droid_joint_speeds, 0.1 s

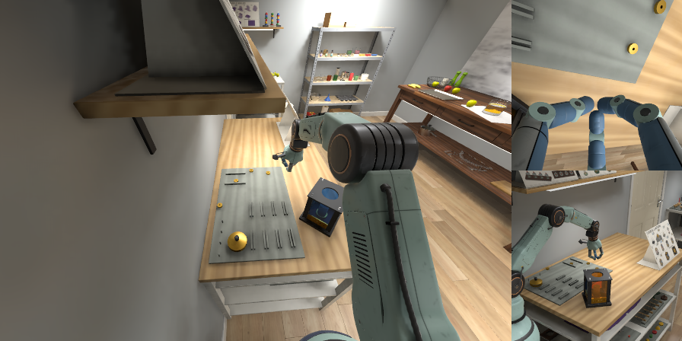R joints 1 40 73 3 44 11, 681 -6 175, 31 3 -95, 92 -25 30, 6, tips 0 -12 145, 8 5 145, -9 5 145. Torso joints 312. Base. Head -5 41. Camera 53 203 712, 75 -6 -66, -8 -100 0

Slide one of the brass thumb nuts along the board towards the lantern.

[-0.19, 0.65, -0.87, -0.11, -0.08, 1.50, 0.94, 0.000, -0.038, 0.026, 0.069, 0.045, 0.029, -0.046, 0.029, 0.028, 0.000, 0.000, 0.000, 0.00, 0.00, 0.00]
